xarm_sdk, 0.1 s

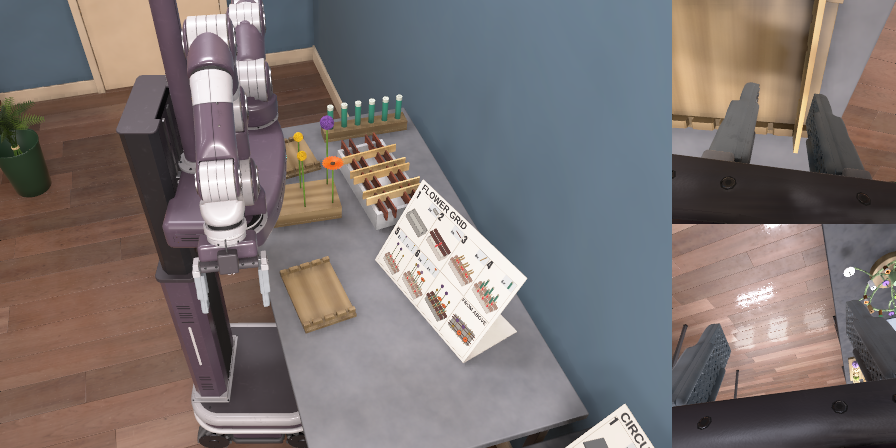R 101 -496 575, 5 -35 -94, 99 14 0, 94. L 27 516 114, 0 -1 -100, -95 -31 0, 40. Base. Camera 275 -1140 1442, 0 69 -72, 100 0 0
right.set_servo_cartesian([101.2, -496.3, 575.1, -179.9, 20.7, 97.9])
right.set_gripper_position(850)
left.set_servo_cartesian([27.3, 516.3, 114.1, -180.0, -0.3, -71.9])
left.set_gripper_position(361)
base.move(0.0, 0.0, 0.0)

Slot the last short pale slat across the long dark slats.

right.set_servo_cartesian([100.7, -497.2, 575.0, -179.9, 20.7, 97.9])
left.set_servo_cartesian([2.5, 511.8, 106.4, -180.0, -0.5, -67.2])
base.move(-0.1, 0.1, 0.0)
